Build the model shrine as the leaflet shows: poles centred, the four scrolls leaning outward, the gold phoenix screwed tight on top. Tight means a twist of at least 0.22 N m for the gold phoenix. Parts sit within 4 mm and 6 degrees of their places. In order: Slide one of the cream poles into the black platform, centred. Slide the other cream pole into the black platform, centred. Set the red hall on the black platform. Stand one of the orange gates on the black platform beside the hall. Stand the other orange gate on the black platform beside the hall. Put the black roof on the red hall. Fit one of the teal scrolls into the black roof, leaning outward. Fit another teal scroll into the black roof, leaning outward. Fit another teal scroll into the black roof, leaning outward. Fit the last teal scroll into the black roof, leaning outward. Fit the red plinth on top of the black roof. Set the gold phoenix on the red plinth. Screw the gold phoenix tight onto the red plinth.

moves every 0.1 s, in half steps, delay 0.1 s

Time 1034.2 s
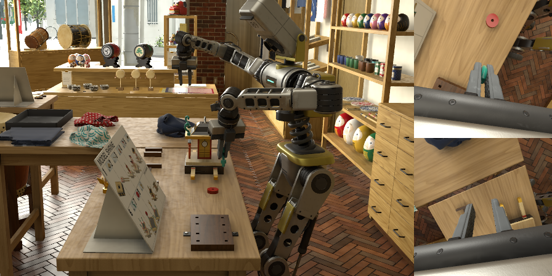C514 R475579823504597526599500487030e526545854 L514612655491594532597501524008e585556610

L504468606503528500500
L504468606500528500500e432464515
L502468605500526500500
L502470605500526500500
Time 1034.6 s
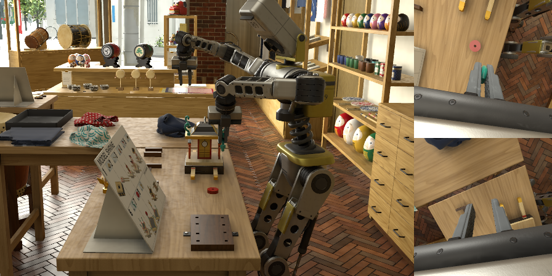C514 R475579823504596526599500487030e526545854 L514606675498594533600500506008e574551611

L504472606503528500500
L503472608503528500500
L501472606500526500500
L502474605500526500500e417460566
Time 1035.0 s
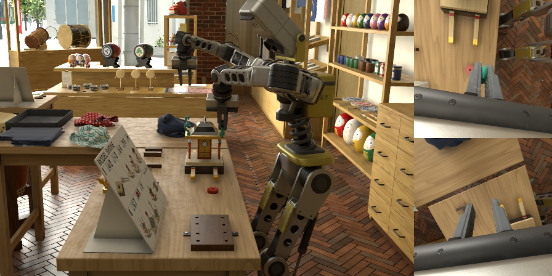C514 R475579823504596526599500487030e526545854 L515599701506594533599500484008e552542622

L504474606502526501500e423464571
L504474606502524501500
L504476606501524498500
L504476606501524498500
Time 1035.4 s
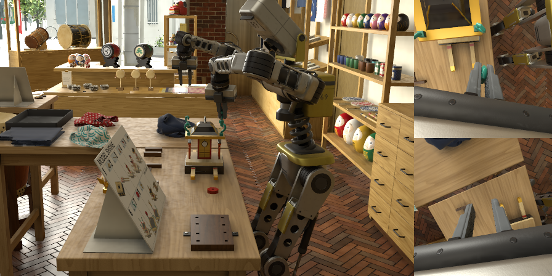C514 R475579823504596526599500487030e526545854 L516594724512594532594500465008e535536639

L504478606502524501500
L504480606502524501500
L503482608502522501500
L503490608502520501500
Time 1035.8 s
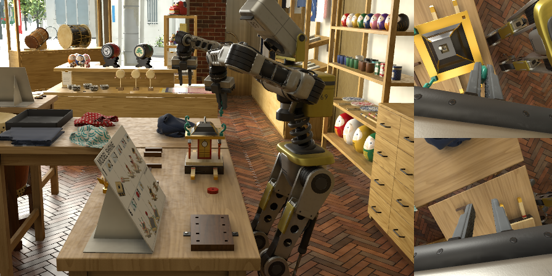C514 R475579823504596526599500487030e526545854 L517590744517594530587500451008e527533655

L503502608500520500500
L502522602500520500500
L502540593502518501500
L503562571502516501500
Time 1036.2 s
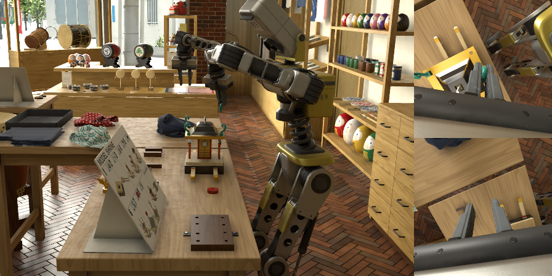C514 R475579823504597526599500487030e526545854 L518592766521594526579499438008e520535678

L501576545502514501500
L499566523502510501500
L498544509500506500500
L500522500
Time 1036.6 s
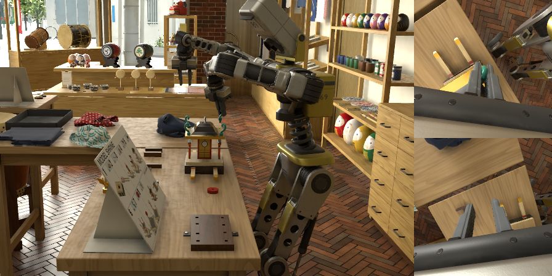C514 R475579823504597526599500487030e526545854 L518606775524594525572500431008e517544692

hold
hold
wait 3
L499504502
L499508502503500500500
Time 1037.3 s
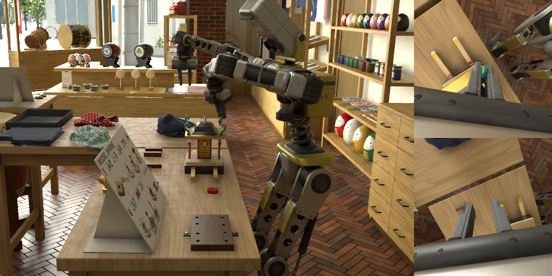C514 R475579823504597526599500487030e527545854 L518607775524594525572500431008e517544692

L499510502
L498510499
L500510500500498500500
L500510500
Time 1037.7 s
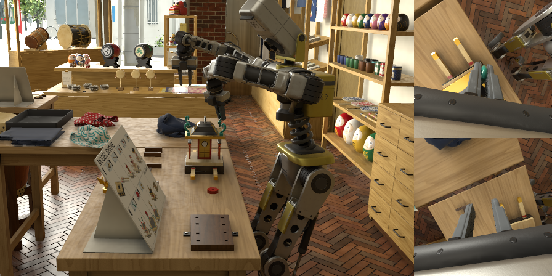C514 R475579823504597526599500487030e527545854 L517609776524594526572501431008e517546691

L500510500
L500510500
L500508500
L500508500
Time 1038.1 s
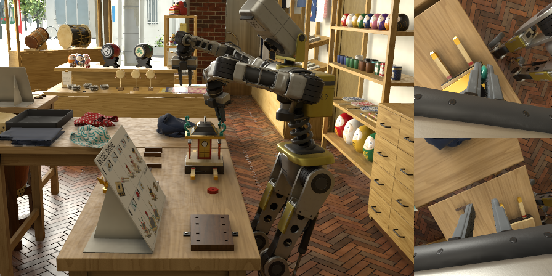C514 R475579823504597526599500487030e527545854 L517612775524594526573501432008e517547691

L500510500
L498510499
L498506499
hold
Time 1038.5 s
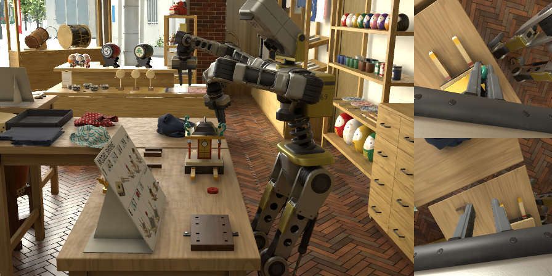C514 R475579823504597526599500487030e527545854 L517614775524594526573501432008e516548691

hold
hold
hold
L497500497
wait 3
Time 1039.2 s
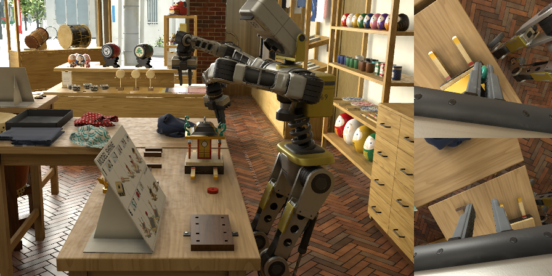C514 R475579823504597526599500487030e527545854 L517614775524593526573501432008e516548691

L498502499500500500522
hold
L500500500
hold
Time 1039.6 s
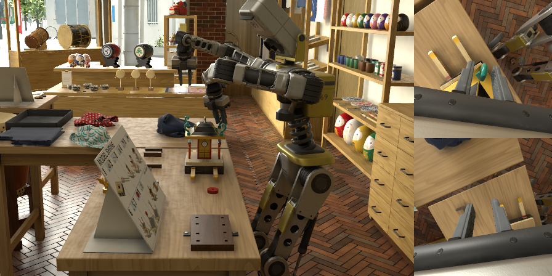C514 R475579823504597526599500487030e526545854 L517614775524593526573501432030e516548691

hold
hold
hold
hold
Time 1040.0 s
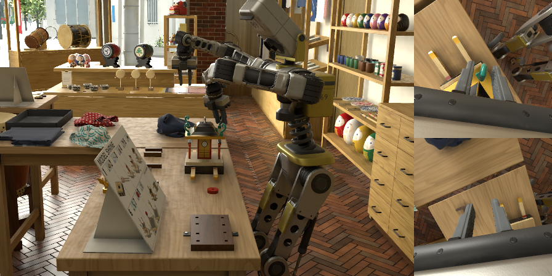C514 R475579823504597526599500487030e527545854 L517614775524593526573501432030e516548691

L502500501
hold
hold
hold
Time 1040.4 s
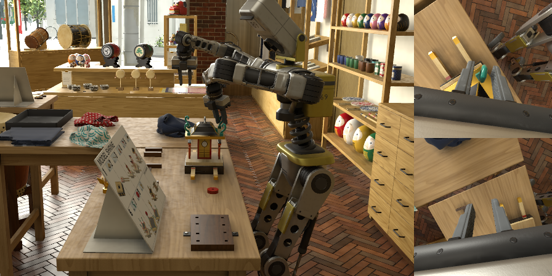C514 R475579823504597526599500487030e527545854 L517614775524593526573501432030e516548691

L500488500
L500472500
L501446498
L502426491500496500500
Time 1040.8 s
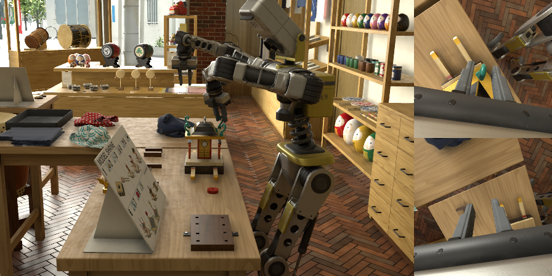C514 R475579823504597526599500487030e527545854 L517608775524593526573501432030e517545691

L503428460497492500500
L504442427497486500536
L504468406494482500500
L506492397494482500500
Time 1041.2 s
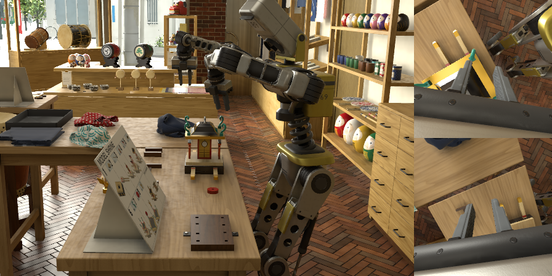C514 R475579823504597526599500487030e527545854 L518595762520594526579500439066e520536677

L506508395494482500500
L503516392494480500500
L499524394494478500500
L498530395494478500500
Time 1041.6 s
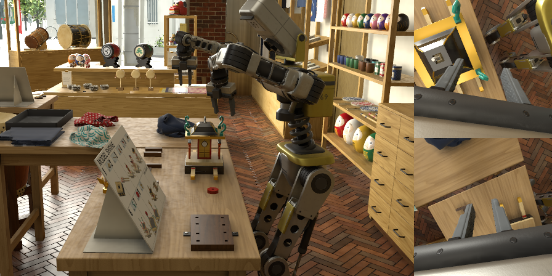C514 R475579823504597526599500487030e527545854 L519598742516595526586499450066e524534661

L495534398496478502500
L491538400496476502500
L490544402496476502500
L487550405497476500500
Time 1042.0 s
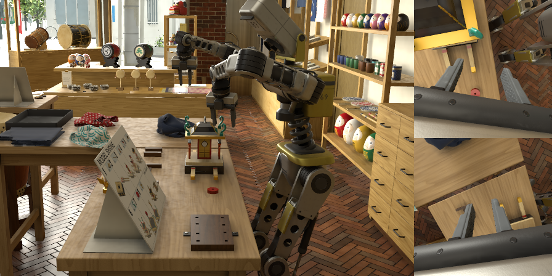C514 R475579823504597526599500487030e527545854 L517607718510596526595499468066e536537638

L484554408497478500500
L483556409497478500500
L481560415499478502500
L478566418499480502500
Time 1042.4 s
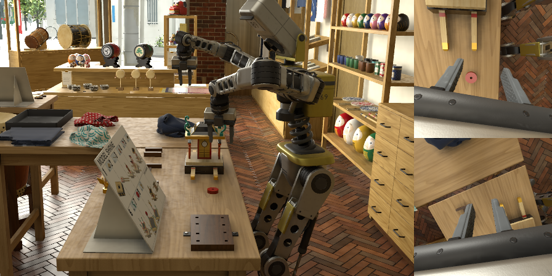C514 R475579823504597526599500487030e527545854 L513619698505596526599499484066e547545625

L477572422499480502500
L476576430499480502500
L482580445499484502500
L486580461499486502500e501532496
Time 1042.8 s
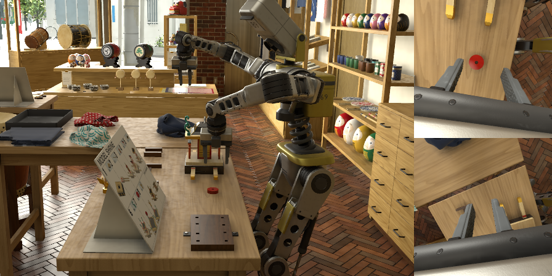C514 R475579823504597526599500487030e527545854 L509633685501596526600500497066e552551620

Re503494500 L490564481499490502500e490520502
L495542496499494502500
L499520502
hold
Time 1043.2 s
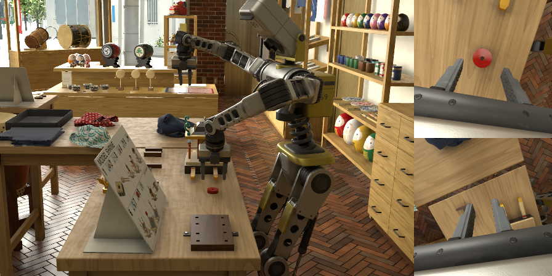C514 R475579823504597526599500487030e527544854 L508645681499597526600500503066e551557620

hold
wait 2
L499508504501500498500
L498520509
L498534511
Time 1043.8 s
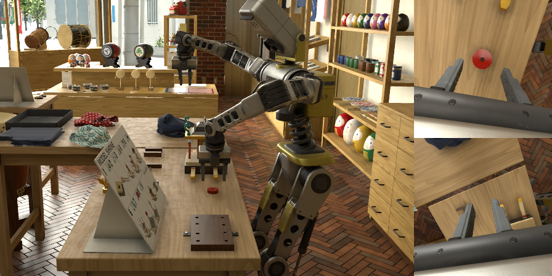C514 R475579823504597526599500487030e527544854 L507646682499597526600500503066e550557620

L498540511
L499538510
L499532507
L500524506
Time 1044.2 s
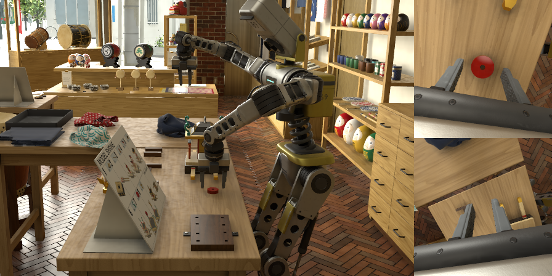C514 R475579823504597526599500487030e527544854 L507655684500597526600500503066e546562623

L499514504
L499506502
L500502500
hold
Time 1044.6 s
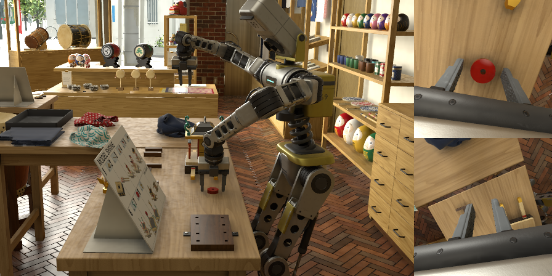C514 R475579823504597526599500487030e527544854 L507657685499597526600500503066e545564624

L500500500500500500460
L500500500500498500460
L500500500500498500460
L500500500500500500490
L500500500500502500490
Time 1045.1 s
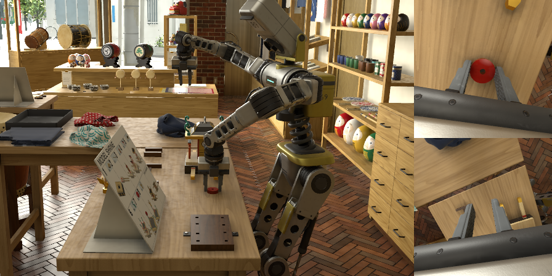C514 R475579823504597526599500487030e527544854 L507657685499597526600500503041e545564624

L500500500500500500490
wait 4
L500492500
L500482503
L498456514500504500500
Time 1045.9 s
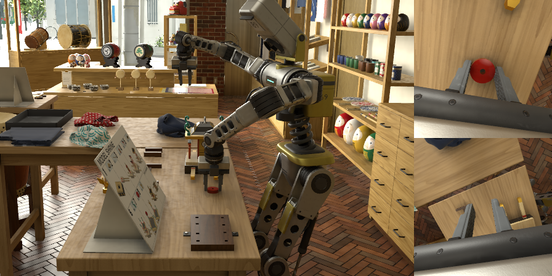C514 R475579823504597526599500487030e527544854 L507656685499596526600500504041e545563624

L495430530500508500500e489460509
L494418550498512499500
L494416563498514499500
L493418570500516500500
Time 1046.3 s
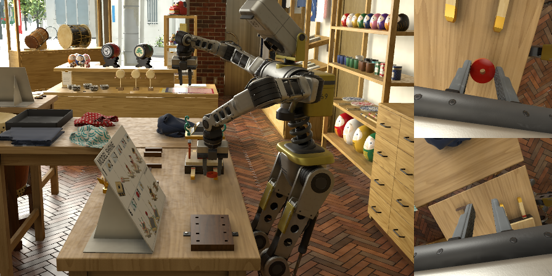C514 R475579823504597526599500487030e527544854 L506639694501597525600500496041e542554627

L493420573500518500500
L493424576500520500500
L492424577500520500500
L492426580500520500500
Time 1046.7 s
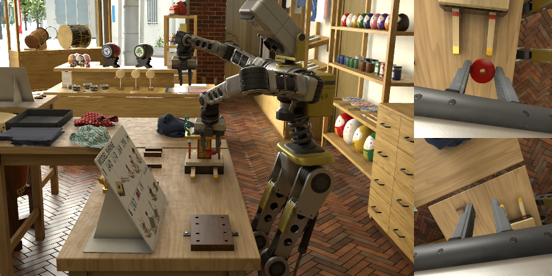C514 R475579823504597526599500487030e527544854 L504622710505597525598500482041e534547636

L494430581501518498500
L495432583501520498500
L494432584502520501500
L494436587502518501500
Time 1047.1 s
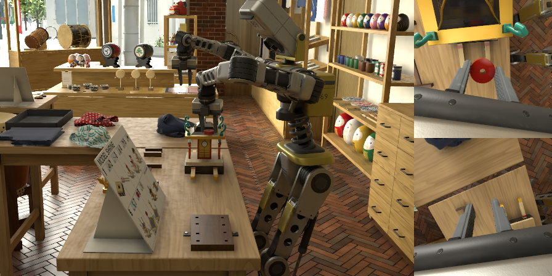C514 R475579823504596526599500487030e527544854 L503607728509597524595500467041e526540650

L494438587500518500500
L495440588500518500500
L494448590500516500500
L495472588500514500500
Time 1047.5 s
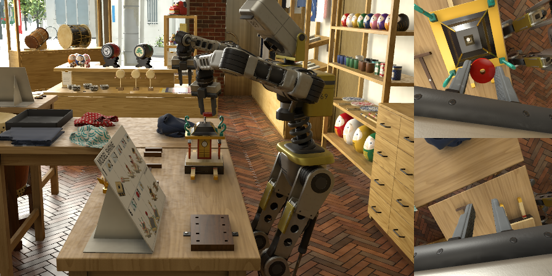C514 R475579823504596526599500487030e527544854 L502596745512597523590499457041e522537663

L495498580501510498500
L497518550503506500500
L499528520502504501500
L500520503
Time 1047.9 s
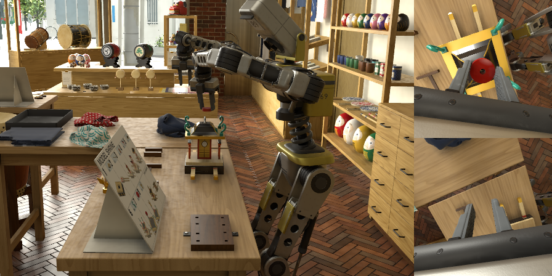C514 R475579823504597526599500487030e527544854 L501596759514597522587499451041e519537678

L500508500
hold
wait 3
L498500499
L495502496500498500500
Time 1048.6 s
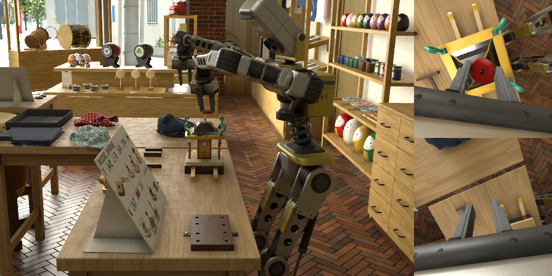C514 R475579823504597526599500487030e527544854 L501598759513597522587499450041e518539679

L495504493
L495506493
L495506493
L494504495
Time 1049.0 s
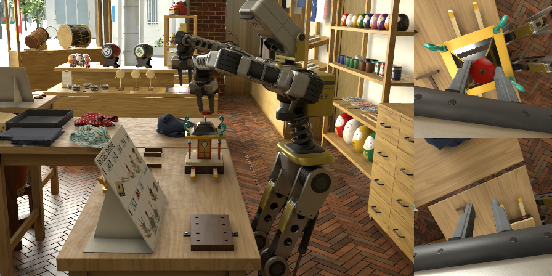C514 R475579823504597526599500487030e527544854 L500599758513597522587499451041e518539678

L492504493502498501500
L494506492
L497506495
L498508499
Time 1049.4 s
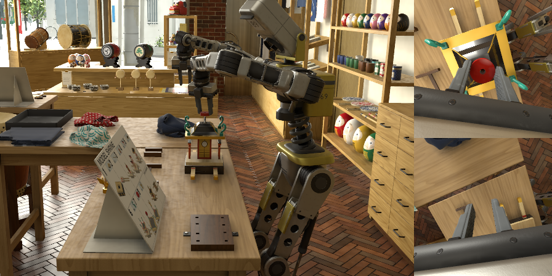C514 R475579823504597526599500487030e527544854 L499600756512597523587500451041e518540676

L500510500
L500510500
L500510500
L500510500
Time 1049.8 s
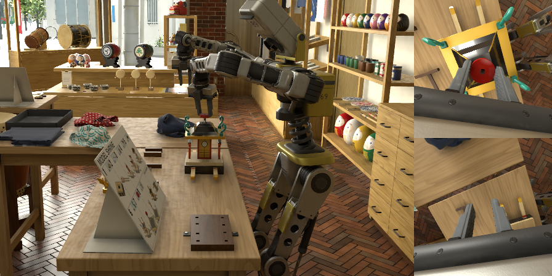C514 R475579823504597526599500487030e527544854 L499602756513596523587500451041e518541676

L500510500
L500510500
L500510500
L500510500
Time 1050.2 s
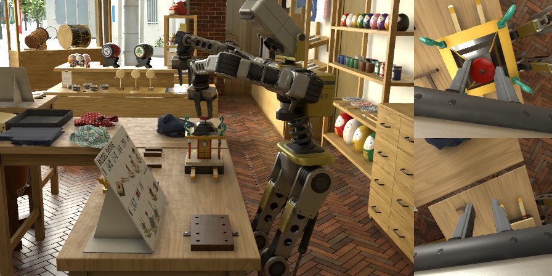C514 R475579823504597526599500487030e527544854 L499604756513596523587500451041e518542676

L500510500
L500510500
L500510500
L500510500
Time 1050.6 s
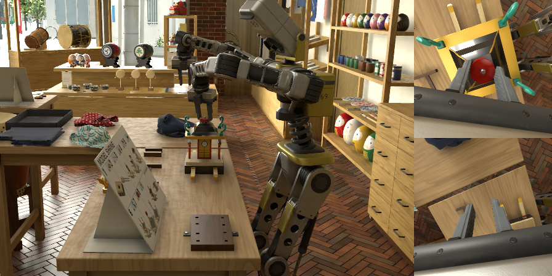C514 R475579823504597526599500487030e527544854 L499606756512596523587500451041e517543677

L500508500
hold
hold
hold
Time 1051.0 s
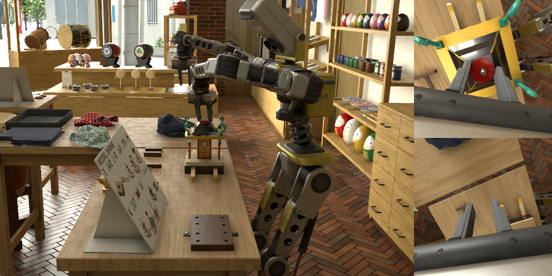C514 R475579823504597526599500487030e527544854 L499607756513596523587500451041e517543677

L500500500500500500519
hold
hold
hold
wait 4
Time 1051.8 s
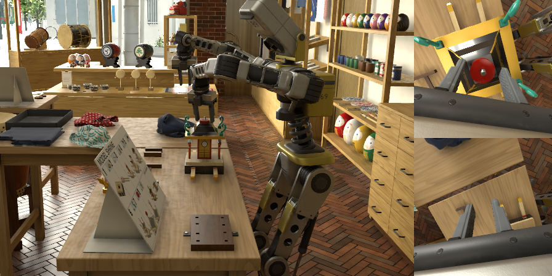C514 R475579823504597526599500487030e527544854 L499607756513596523587500451060e517543677

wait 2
L500488500
L501472496500502500500
L502454476500508500500
L505446451500518500500
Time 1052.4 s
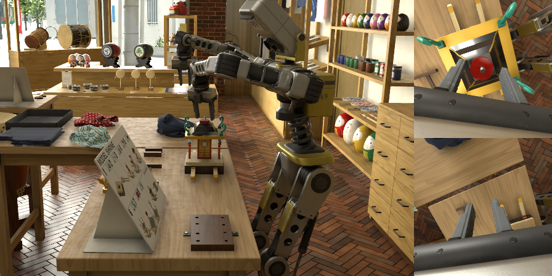C514 R475579823504597526599500487030e527544854 L499603755513596523587500450060e518542676

L507456421498528499500
L509474400498536499500
L508484389498542499500
L511486386498546499500
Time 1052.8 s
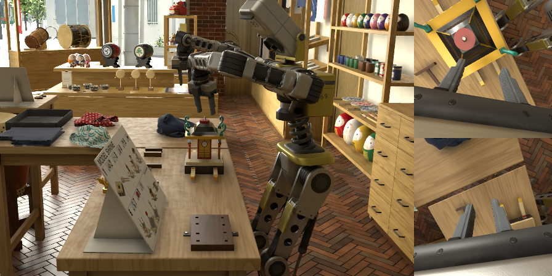C514 R475579823504597526599500487030e527544854 L501595734518597518571500430060e522540659

L514488385498548499500
L515488387498550499500
L515488387498554499500
L515490387498554499500
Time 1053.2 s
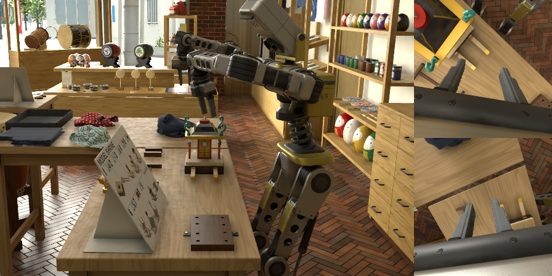C514 R475579823504597526599500487030e527544854 L503592713523597511545499411060e527541647

L515490387498554499500
L515488387498556499500e547504445
L517488385500558500500e553498448
L517488385500558500500e560484451
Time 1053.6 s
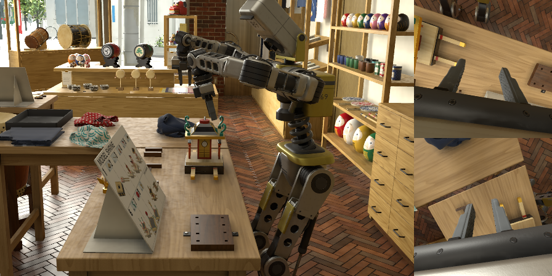C514 R475580823504597526599500487030e527544854 L507590689526596501506499400060e537543634

L518488387498556499500e565470458
L518488389498554499500e567470462
L520488391500554500500e570476465
L519488392501552498500e571484466
